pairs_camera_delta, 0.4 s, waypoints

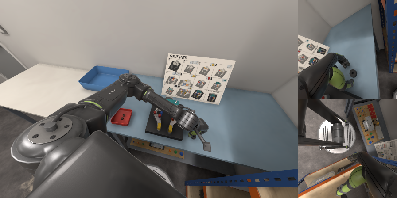R 201 613 354, 18 97 16, -23 -12 97, 96, tips 15 -12 123, 21 106 124, 4 106 125, -13 107 122, -28 104 102. L 251 190 539, 1 65 76, -93 28 -22, 44, tips 15 -17 124, 24 -77 125, 7 -77 126, -10 -40 66, -21 -39 59. Base. Head 33 49. Camera 1425, 0 -66 -76

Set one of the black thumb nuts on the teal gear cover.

R: position x=+0 y=+0 z=+0 rotation rx=+0.0 ry=+0.1 rz=-0.1 | L: position x=+1 y=+16 z=+13 thumb thumb_x=+0 thumb_y=+0 thumb_z=+0 index index_x=+0 index_y=+0 index_z=+0 middle middle_x=+0 middle_y=+0 middle_z=+0 ring ring_x=+0 ring_y=+0 ring_z=+0 little little_x=+0 little_y=+0 little_z=+0 | base forward=+0 left=+0 turn_left=+0.0 | head pan=-0.1 tilt=+0.0
